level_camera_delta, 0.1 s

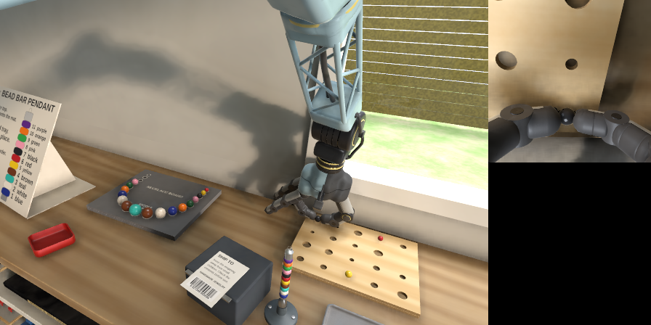R 202 462 619, 3 98 21, -91 -6 42, 10, tips 0 -20 158, 30 120 161, 0 13 160, -30 118 162. Camera 480, 2 44 90, 100 -3 0

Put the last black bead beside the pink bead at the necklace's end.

R500492500500500500490t500501499i500493505m500497499r500494504
